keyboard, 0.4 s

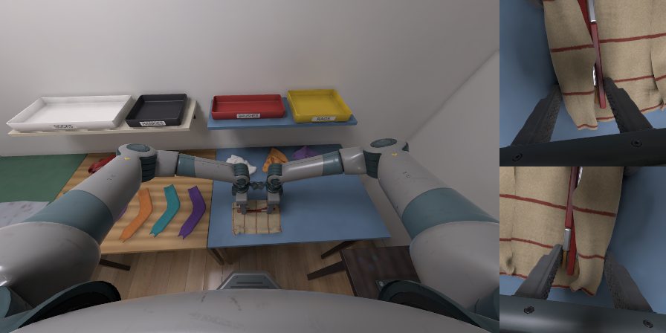R 96 792 367, -3 100 -5, -1 5 100, 60. L -29 791 367, 3 100 -5, 0 -5 -100, 63. Base. Head 0 52. Camera 806, 0 79 62, 100 0 0

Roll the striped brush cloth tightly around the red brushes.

R> r1 w1 x7 L> w2 x8
